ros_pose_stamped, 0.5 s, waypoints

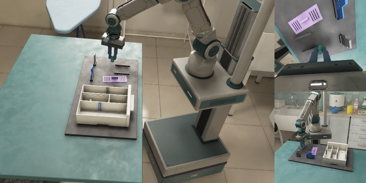R 528 -123 76, 1 1 -100, 85 -53 0, 17. Camera 842 1052 943, -28 -69 -67, -95 30 9
pose: {position: {x: 0.5284, y: -0.1231, z: 0.0755}, orientation: {x: -0.875, y: -0.484, z: -0.006, w: 0.000}}
gripper: {position: 0.0169}

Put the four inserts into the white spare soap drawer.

pose: {position: {x: 0.6144, y: 0.0175, z: 0.1275}, orientation: {x: -0.842, y: -0.540, z: -0.004, w: -0.002}}
gripper: {position: 0.0000}
